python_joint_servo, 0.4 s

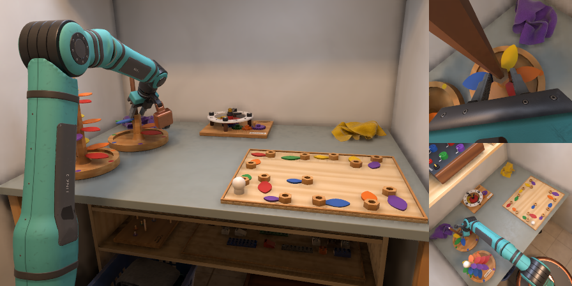R joints 0 14 94 41 56 103, 861 120 129, 35 55 -76, 85 -53 0, 42. Base. Camera -456 -512 456, 93 22 -31, 21 -98 -4
arm.servo_j([0.003, 0.236, 1.643, 0.722, 0.973, 1.797])
arm.gripper.move(0.042)
base.move(0.000, 0.000, 0.000)

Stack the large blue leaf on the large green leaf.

arm.servo_j([0.000, 0.237, 1.643, 0.721, 0.971, 1.798])
